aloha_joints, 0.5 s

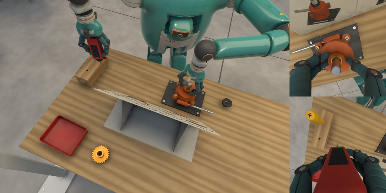R joints 104 118 -72 128 115 -91 -51, 318 -389 229, 2 3 -100, 7 100 3, 35, tips 0 -26 145, 12 27 147, -12 26 146. L joints 104 40 -76 105 -88 86 -47, 418 10 96, 0 0 -100, -71 -70 0, 44, tips 0 31 146, 12 -30 146, -12 -30 146. Torso joints 444. Base. Camera 821 -228 727, -50 5 -87, 4 100 3
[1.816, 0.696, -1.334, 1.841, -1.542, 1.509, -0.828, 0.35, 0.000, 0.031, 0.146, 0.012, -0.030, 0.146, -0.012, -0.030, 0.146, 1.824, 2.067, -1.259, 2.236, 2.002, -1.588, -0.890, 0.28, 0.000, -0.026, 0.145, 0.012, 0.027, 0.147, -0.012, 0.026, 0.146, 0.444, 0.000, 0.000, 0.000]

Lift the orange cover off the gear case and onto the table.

[1.816, 0.697, -1.334, 1.842, -1.542, 1.507, -0.829, 0.27, 0.000, 0.025, 0.146, 0.012, -0.025, 0.147, -0.012, -0.027, 0.147, 1.776, 2.286, -1.339, 2.136, 1.966, -1.578, -0.880, 0.16, 0.000, 0.005, 0.131, 0.012, 0.001, 0.138, -0.012, 0.002, 0.138, 0.444, 0.000, 0.000, 0.000]
